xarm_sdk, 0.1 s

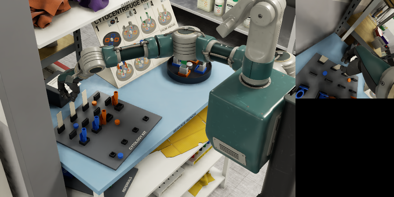R 680 143 121, 3 2 -100, 98 19 3, 12, tips 15 34 124, 23 60 125, 6 60 125, -10 40 66, -21 39 60. Base. Camera -343 834 1113, 52 -56 -64, -74 -68 0
arm.set_servo_cartesian([680.1, 142.9, 121.2, 178.1, -0.9, 101.0])
arm.set_gripper_position(103)
arm.move_thumb(15.1, 33.6, 124.4)
arm.move_index(23.4, 60.3, 125.3)
arm.move_middle(6.2, 60.2, 125.0)
arm.move_ring(-9.9, 40.4, 65.6)
arm.move_little(-21.5, 38.8, 59.7)
base.move(0.0, 0.0, 0.0)

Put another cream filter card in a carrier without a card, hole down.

arm.set_servo_cartesian([680.0, 142.4, 113.7, 177.4, -0.8, 101.0])
arm.set_gripper_position(56)
arm.move_thumb(15.1, 37.6, 124.4)
arm.move_index(23.4, 56.3, 125.3)
arm.move_middle(6.2, 56.2, 125.0)
arm.move_ring(-9.9, 40.3, 65.3)
arm.move_little(-21.2, 38.8, 59.8)
base.move(0.0, -0.1, 0.0)
